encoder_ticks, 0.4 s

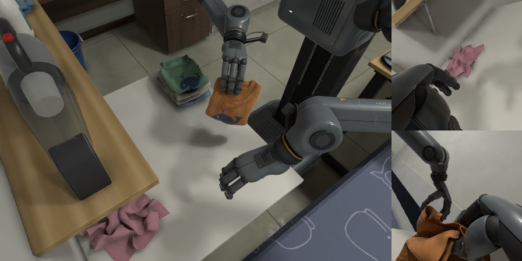R joints 52 65 -76 134 -19 -35 91, 474 51 932, 45 46 -76, 53 55 65, 3, tips 16 35 124, 24 54 124, 6 56 124, -13 51 121. L joints 46 82 -50 115 67 -48 32, 614 260 885, 5 -3 -100, -94 34 -6, 80, tips 17 1 123, 28 -95 125, 6 -95 124, -17 -94 121. Torso joints 545. Base. Camera 876 425 1496, -33 -47 -82, -81 58 0
2641,2782,1178,3575,1827,1644,3079,3,16,35,124,24,54,124,6,56,124,-13,51,121,2574,2978,1478,3356,2806,1501,2413,80,17,1,123,28,-95,125,6,-95,124,-17,-94,121,545,0,0,2048

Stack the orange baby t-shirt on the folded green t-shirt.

2766,2916,1150,3556,1998,1894,3021,0,20,63,113,23,42,119,6,50,121,-13,51,121,2574,2978,1478,3356,2807,1502,2412,80,17,1,123,28,-94,124,6,-94,124,-17,-94,121,545,0,0,2048
